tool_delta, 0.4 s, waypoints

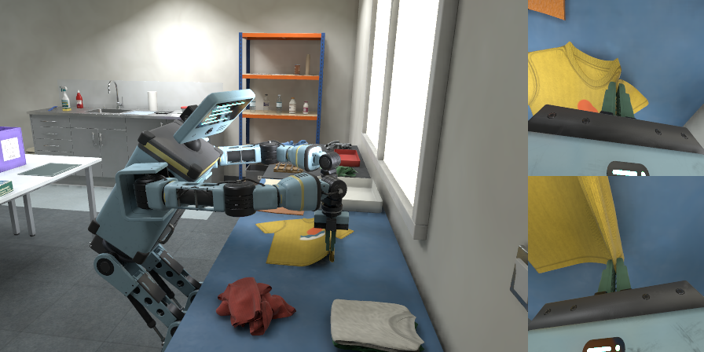R 232 583 1208, 2 100 0, 99 -2 -17, 4. L 286 586 1597, 2 100 0, 99 -2 -15, 4. Base. Camera 662, 0 27 96, 100 -2 0

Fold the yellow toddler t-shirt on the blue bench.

R500505442490501500496 L500505441490499500496 B500500500
